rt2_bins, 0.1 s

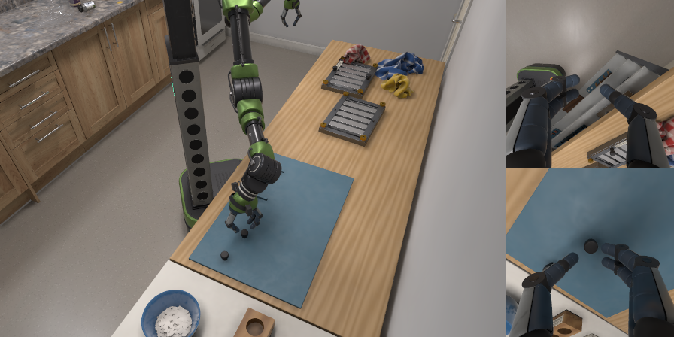R -39 -819 928, 0 0 -100, 97 22 0, 33, tips 0 -25 146, 12 25 146, -12 25 146. L 541 474 998, 0 0 -100, 100 -4 0, 30, tips 0 24 145, 12 -23 146, -12 -23 147. Base. Camera -194 -1553 1904, 18 70 -69, 97 -25 0

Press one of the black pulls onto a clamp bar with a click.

0 128 128 126 128 128 128 189 128 128 128 128 128 128 128 128 128 128 128 128 128 128 128 195 128 128 128 128 128 128 128 128 128 128 128 128
